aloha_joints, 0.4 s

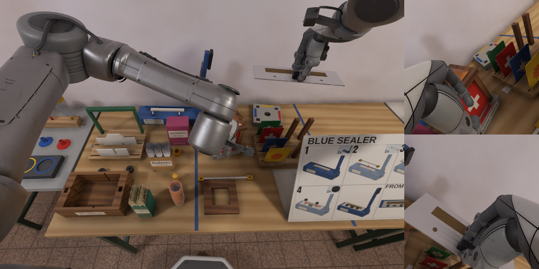R joints 77 74 -49 115 -107 89 -118, 572 -236 383, 0 0 -100, 100 -9 0, 7, tips 17 38 134, 26 62 135, 7 62 135, -11 47 60. L joints 89 31 -89 118 -139 73 -77, 496 -75 158, 6 -13 -99, -95 28 -10, 7, tips 17 -34 122, 18 -67 124, 7 -47 80, -11 -43 71. Torso joints 761. Base. Head 2 50. Camera 133 1 654, 63 3 -77, 4 -100 0
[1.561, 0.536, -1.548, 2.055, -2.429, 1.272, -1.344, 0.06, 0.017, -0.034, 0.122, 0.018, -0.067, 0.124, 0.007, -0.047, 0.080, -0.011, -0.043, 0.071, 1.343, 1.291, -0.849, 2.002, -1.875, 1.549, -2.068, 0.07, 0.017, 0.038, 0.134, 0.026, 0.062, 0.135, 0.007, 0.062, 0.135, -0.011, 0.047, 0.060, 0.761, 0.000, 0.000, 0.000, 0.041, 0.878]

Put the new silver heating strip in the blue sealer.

[1.440, 0.232, -1.582, 1.922, -2.618, 1.576, -1.063, 0.06, 0.017, -0.035, 0.123, 0.018, -0.067, 0.124, 0.007, -0.047, 0.080, -0.011, -0.043, 0.072, 1.344, 1.290, -0.849, 2.002, -1.875, 1.549, -2.067, 0.00, 0.014, 0.054, 0.129, 0.024, 0.053, 0.132, 0.006, 0.054, 0.132, -0.011, 0.047, 0.060, 0.761, 0.000, 0.000, 0.000, 0.041, 0.878]
